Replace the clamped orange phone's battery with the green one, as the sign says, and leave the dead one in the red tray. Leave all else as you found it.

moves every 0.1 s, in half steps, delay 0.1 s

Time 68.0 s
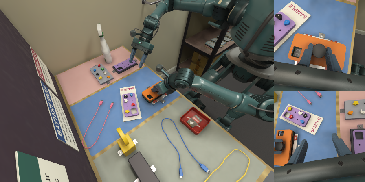C551 R487613390457577452426500567062e542572485 L513631360457578545578506562032e606606313

L500504500
hold
hold
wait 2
L501500498501502498500
L501502498
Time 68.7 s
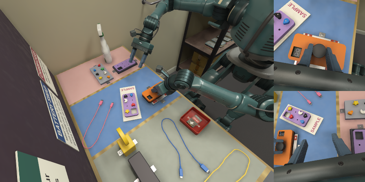C551 R487613390457577452426500567062e542572485 L513631360458578545578506562032e606606313

L500504500
L500508500501500498500
L500512500
L500514500
L500520500500500500500
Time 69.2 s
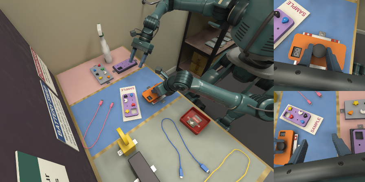C551 R487613390457577452426500567062e542572485 L513633360459578546579505562032e606606313

L500526500
R498502499 L500530500
L500532500
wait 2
L501534498
L501536498
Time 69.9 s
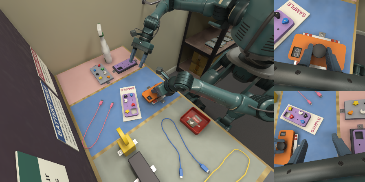C551 R487613390457577452426500567062e542572485 L513633360457577548579505562032e607607313

L500542500
L502546501
L502548499
L502550499
hold
hold
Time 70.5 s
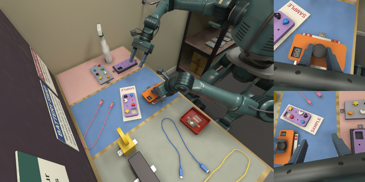C551 R487613390457576452426500567062e542572485 L513633360456576548578507562032e607607313

hold
L500544500
L500538500498500493500
L500528500497500495500
L500518500499500498500
L500510500
L500502500498500499500
L500498500500500500500
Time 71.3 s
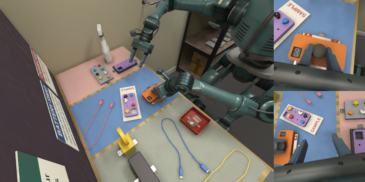C551 R487613390457577452426500567062e542572485 L513633360456576548578506562032e607608312

L500494500
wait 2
L500498500
L500500500499500502522
hold
L501504498
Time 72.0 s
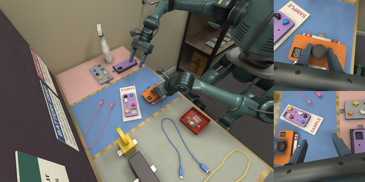C551 R487613390457577452426500567062e542572485 L513633360456576547578507562043e607607312

hold
hold
L501492498
L503476497
L507452492
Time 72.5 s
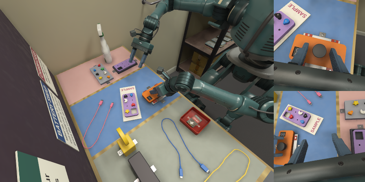C551 R487613390457577452426500567062e542572485 L513631360456576547578507562054e607607312

L513434483
L522424469
L528426460e510480467
L528436460e510484472
L524448467501500498500
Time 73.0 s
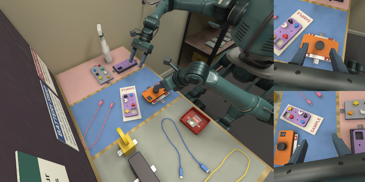C551 R487613390457577452426500567062e542572485 L519613352456576547578507562054e608602305

L517464478
L510478486
hold
L501498498
hold
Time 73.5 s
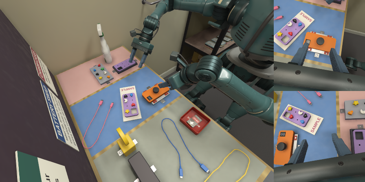C551 R487613390457577452426500567062e542572485 L522606348456576548578507562054e609599301

hold
hold
hold
hold
hold
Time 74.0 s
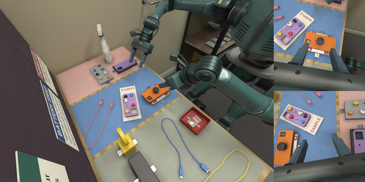C551 R487613390457577452426500567062e542572485 L522606348456576548578507562054e609598301

hold
hold
hold
hold
hold
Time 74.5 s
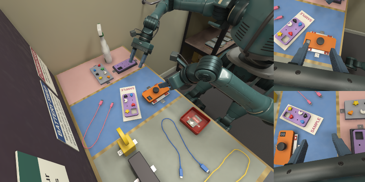C551 R487613390457577452426500567062e542572485 L522606348456576547578507562054e609598301

done
